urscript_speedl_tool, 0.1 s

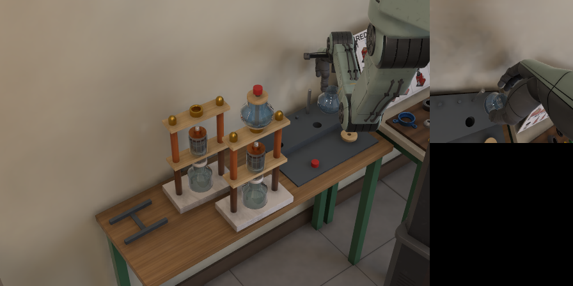R 339 1306 1710, -1 100 -1, 4 1 100, 62, tips 20 16 149, 30 97 150, 8 97 150, -14 48 79. Base. Camera 1509, -2 68 73, 100 2 0

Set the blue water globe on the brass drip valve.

speedl(in_tool([-0.143, 0.124, 0.088, -0.01, -0.09, 0.21]), a=5)
rq_move(118)
set_thumb([0.000, 0.000, 0.000])
set_index([0.000, 0.000, 0.000])
set_middle([0.000, 0.000, 0.000])
set_ring([0.000, 0.000, 0.000])
set_base([0.000, 0.000, 0.00])
